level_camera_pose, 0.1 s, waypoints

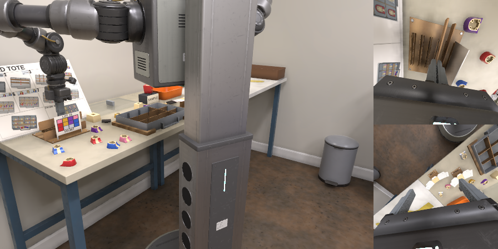R 170 110 1474, 0 100 0, -87 0 -50, 110. L -506 349 1072, 0 100 0, 82 0 -58, 1. Base. Camera 425, 0 33 94, 100 -1 0
R542528619500600500413500450110 L373587518500600500582500442001 B500500500

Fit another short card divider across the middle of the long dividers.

R542527619 L374581519500600500582500442000
